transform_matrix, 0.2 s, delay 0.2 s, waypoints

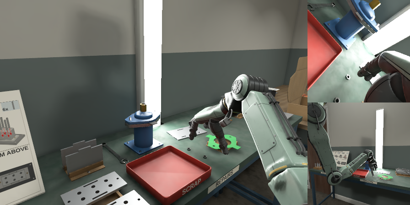R 600 -94 60, 14 -21 -97, 92 38 5, 115, tips 20 -12 148, 30 122 150, 8 125 150, -14 48 79. Base. Camera 54 292 396, 91 -30 -28, -32 -95 0
matrix: -0.360 0.923 0.139 0.600 0.901 0.382 -0.206 -0.094 -0.243 0.051 -0.969 0.060; gripper: 0.115; thumb: 0.020 -0.012 0.148; index: 0.030 0.122 0.150; middle: 0.008 0.125 0.150; ring: -0.014 0.048 0.079
base: 0.000 0.000 0.000

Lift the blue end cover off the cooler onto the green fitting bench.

matrix: -0.360 0.923 0.139 0.600 0.901 0.382 -0.205 -0.094 -0.243 0.051 -0.969 0.060; index: 0.030 0.125 0.149; middle: 0.008 0.126 0.150; ring: -0.014 0.049 0.079
